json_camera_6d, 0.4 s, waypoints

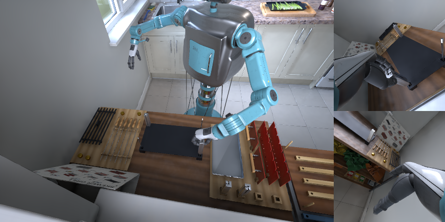R -234 -362 1252, 8 64 76, -41 72 -56, 96, tips 15 -12 123, 21 106 124, 4 106 125. L 175 159 824, 7 64 76, 98 8 -16, 19, tips 15 -30 124, 24 -64 125, 7 -64 125. Base. Camera 921, -8 -64 -76
{"right": {"position": [-0.234, -0.362, 1.252], "rotation": [0.908, 0.271, -0.318, -0.411, 0.719, -0.561], "gripper": 0.096, "thumb": [0.015, -0.012, 0.123], "index": [0.021, 0.106, 0.124], "middle": [0.004, 0.106, 0.125]}, "left": {"position": [0.175, 0.159, 0.824], "rotation": [0.164, -0.761, 0.628, 0.984, 0.080, -0.159], "gripper": 0.019, "thumb": [0.015, -0.030, 0.124], "index": [0.024, -0.064, 0.125], "middle": [0.007, -0.064, 0.125]}, "base": [0.000, 0.000, 0.000]}

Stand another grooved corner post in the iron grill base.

{"right": {"position": [-0.234, -0.362, 1.252], "rotation": [0.908, 0.271, -0.318, -0.411, 0.718, -0.561], "gripper": 0.096, "thumb": [0.015, -0.012, 0.123], "index": [0.021, 0.106, 0.124], "middle": [0.004, 0.106, 0.125]}, "left": {"position": [0.177, 0.178, 0.848], "rotation": [0.164, -0.760, 0.629, 0.984, 0.080, -0.159], "gripper": 0.004, "thumb": [0.017, -0.048, 0.119], "index": [0.022, -0.054, 0.122], "middle": [0.006, -0.055, 0.122]}, "base": [0.000, 0.000, 0.000]}
